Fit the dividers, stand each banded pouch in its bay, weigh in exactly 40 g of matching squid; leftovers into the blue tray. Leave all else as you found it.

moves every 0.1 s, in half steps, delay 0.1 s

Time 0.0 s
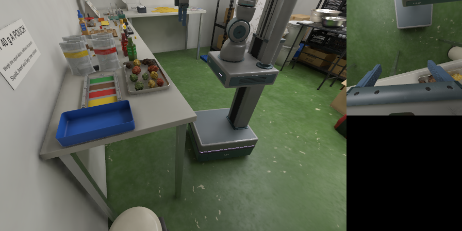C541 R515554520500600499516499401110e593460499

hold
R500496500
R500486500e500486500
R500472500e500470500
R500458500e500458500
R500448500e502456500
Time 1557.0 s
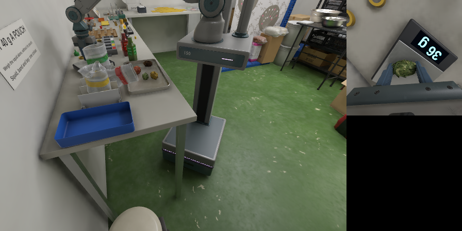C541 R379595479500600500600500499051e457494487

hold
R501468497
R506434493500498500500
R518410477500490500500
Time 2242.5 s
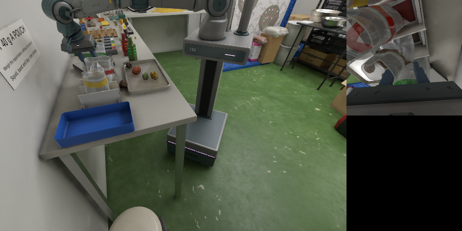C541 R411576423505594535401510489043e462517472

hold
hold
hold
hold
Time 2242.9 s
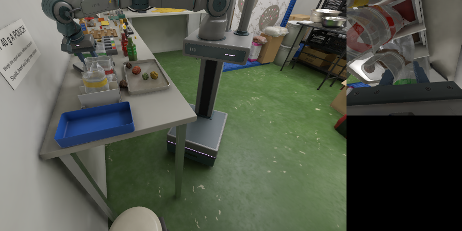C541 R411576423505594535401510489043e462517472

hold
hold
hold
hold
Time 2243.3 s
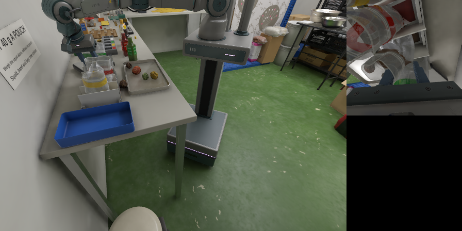C541 R411576423505594535401510489043e462517472

hold
hold
hold
hold
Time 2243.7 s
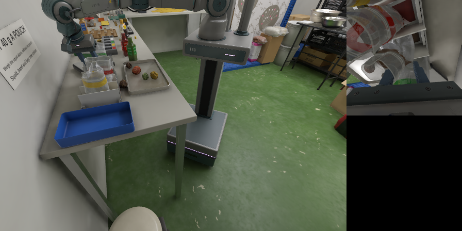C541 R411576423505594535401510489043e462517472

hold
hold
hold
hold
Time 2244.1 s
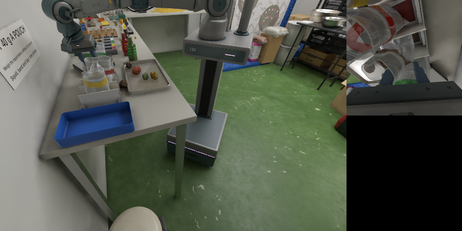C541 R411576423505594535401510489043e462517472

hold
hold
hold
hold
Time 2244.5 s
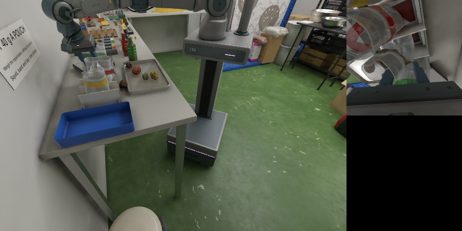C541 R411576423505594535401510489043e462517472

hold
hold
hold
hold
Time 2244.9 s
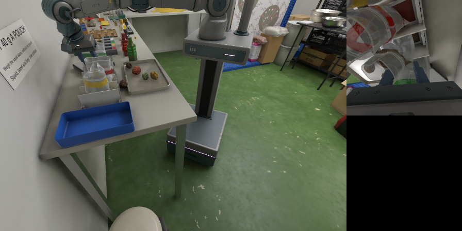C541 R411576423505594535401510489043e462517472

hold
hold
hold
hold
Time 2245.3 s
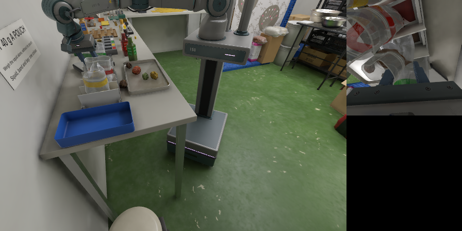C541 R411576423505594535401510489043e462517472

hold
hold
hold
hold
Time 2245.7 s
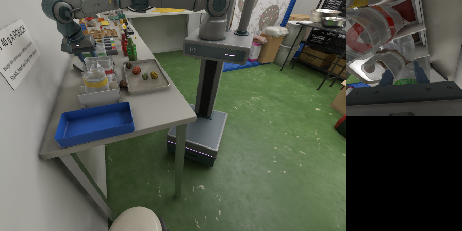C541 R411576423505594535401510489043e462517472

hold
hold
hold
hold
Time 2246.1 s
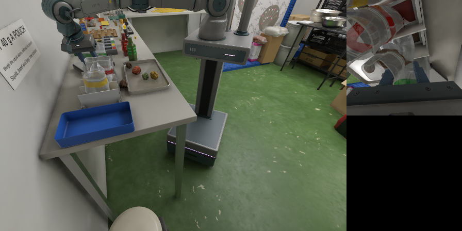C541 R411576423505594535401510489043e462517472

hold
hold
hold
hold
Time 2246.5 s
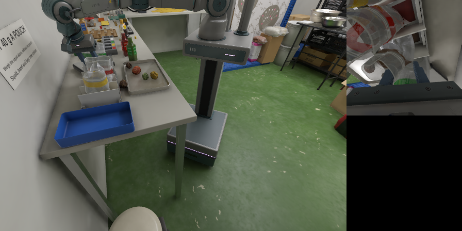C541 R411576423505594535401510489043e462517472

hold
hold
hold
R501500497496494502505
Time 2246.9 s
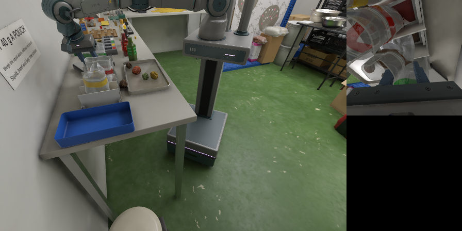C541 R411576423505594535401510489043e462517472

R502500495494488501510
R502500495491486500500
R501502493488486498506
R503502492487484499500
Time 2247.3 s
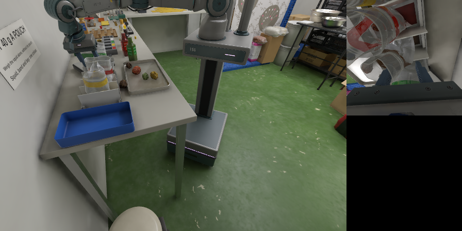C541 R411576422503595531402509481059e461516475

R503502492487484501506
R503500492490484502500
R502498490493484503500
R502498495495490502500
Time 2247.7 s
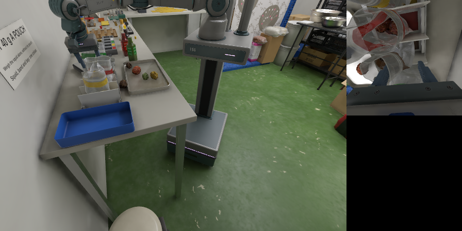C541 R412577420499597523405506469065e461516480

hold
hold
hold
hold
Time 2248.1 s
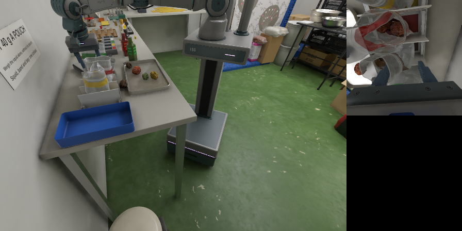C541 R412576420497598521406505466065e460516482

hold
hold
hold
hold
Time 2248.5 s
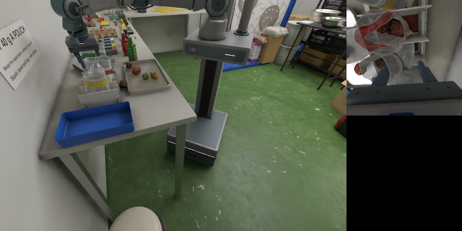C541 R412576420498598521406505466065e460516482

hold
hold
hold
hold
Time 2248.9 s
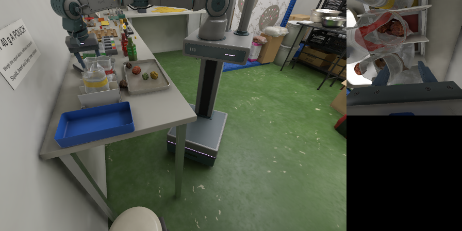C541 R412576420498598521406505466065e460516482

hold
hold
hold
hold
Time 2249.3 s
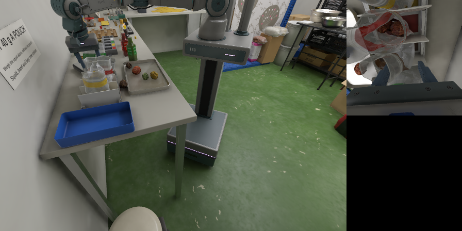C541 R412576420498598521406505466065e460516482

hold
hold
hold
hold
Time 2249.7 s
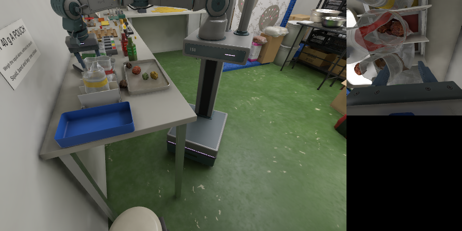C541 R412576420498598521406505466065e460516482

hold
hold
hold
hold
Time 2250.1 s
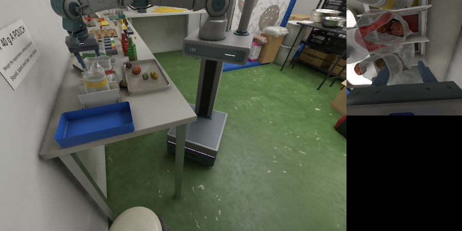C541 R412576420498598521406505466065e460516482

hold
hold
hold
hold
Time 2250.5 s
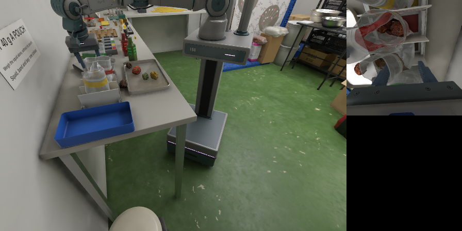C541 R412576420498598521406505466065e460516482

hold
hold
hold
hold
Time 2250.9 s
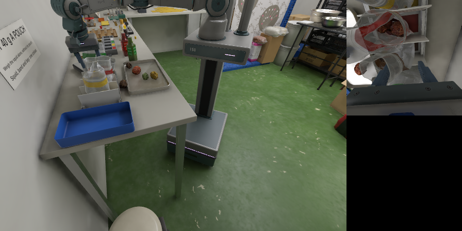C541 R412576420498598521406505466065e460516482

hold
hold
hold
hold
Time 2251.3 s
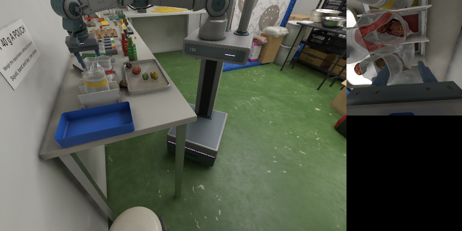C541 R412576420498598521406505466065e460516482

hold
hold
hold
hold
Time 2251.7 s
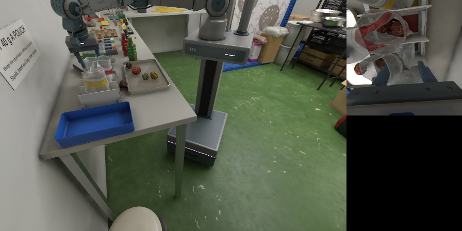C541 R412576420498598521406505466065e460516482

hold
hold
hold
hold
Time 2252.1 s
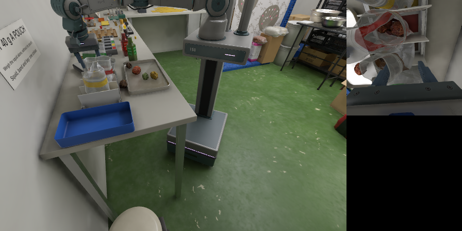C541 R412576420498598521406505466065e460516482

hold
hold
hold
hold
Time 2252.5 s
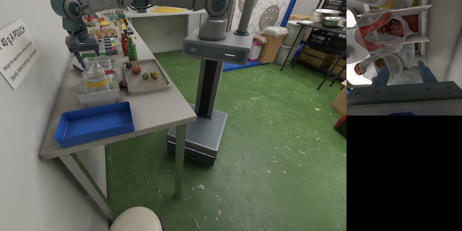C541 R412576420498598521406505466065e460516482

hold
hold
hold
hold
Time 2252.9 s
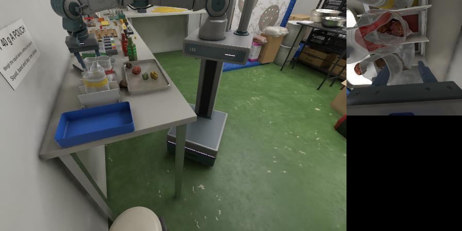C541 R412576420498598521406505466065e460516482

hold
hold
hold
hold
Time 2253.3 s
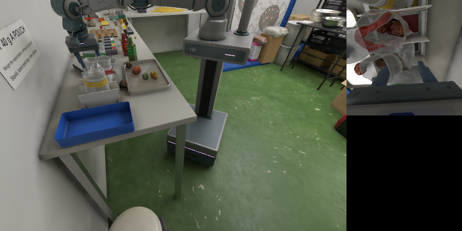C541 R412576420498598521406505466065e460516482

hold
hold
hold
hold
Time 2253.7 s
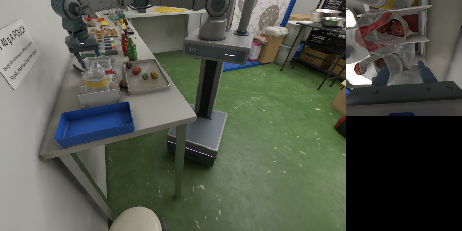C541 R412576420498598521406505466065e460516482

hold
hold
hold
hold
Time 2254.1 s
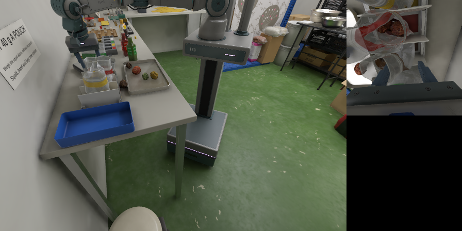C541 R412576420498598521406505466065e460516482

hold
hold
hold
hold
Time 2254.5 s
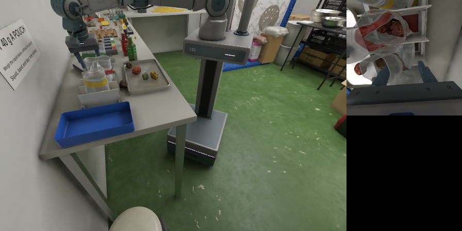C541 R412576420498598521406505466065e460516482

hold
hold
hold
hold
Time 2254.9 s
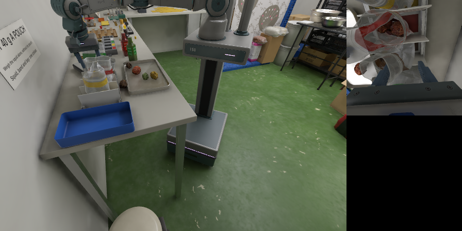C541 R412576420498598521406505466065e460516482

hold
hold
hold
hold
